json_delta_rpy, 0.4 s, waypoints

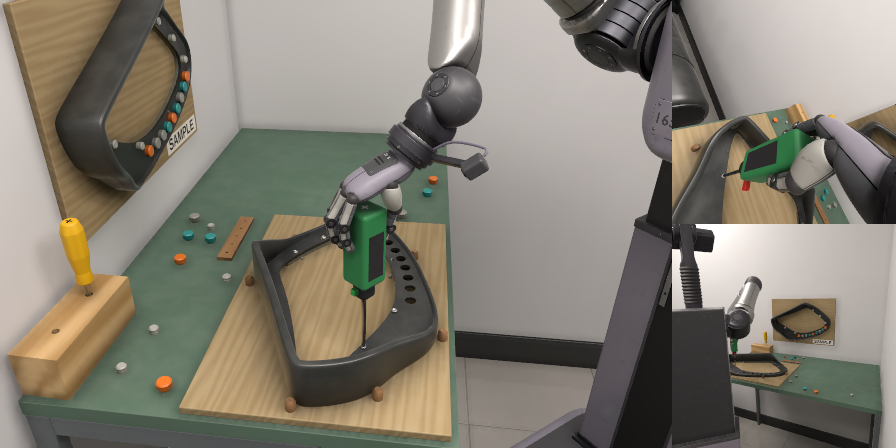R 548 -122 203, 6 -1 -100, 96 -28 6, 38, tips 3 14 103, 17 61 105, 4 68 105, -11 61 102. Base. Camera 904 401 583, -45 -75 -49, -85 52 -1

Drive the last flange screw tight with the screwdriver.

{"arm": {"position": {"x": -0.3, "y": -2.0, "z": 4.7}, "rotation": {"roll": 0.2, "pitch": 0.3, "yaw": 12.8}, "grip": 0.29, "thumb": {"thumb_x": 20.5, "thumb_y": 25.0, "thumb_z": -5.9}, "index": {"index_x": -1.6, "index_y": -9.1, "index_z": -2.1}, "middle": {"middle_x": -2.2, "middle_y": -12.0, "middle_z": -2.9}, "ring": {"ring_x": 0.2, "ring_y": -2.7, "ring_z": -0.9}}, "base": {"forward": 0.2, "left": 0.1, "turn_left": 0.0}}
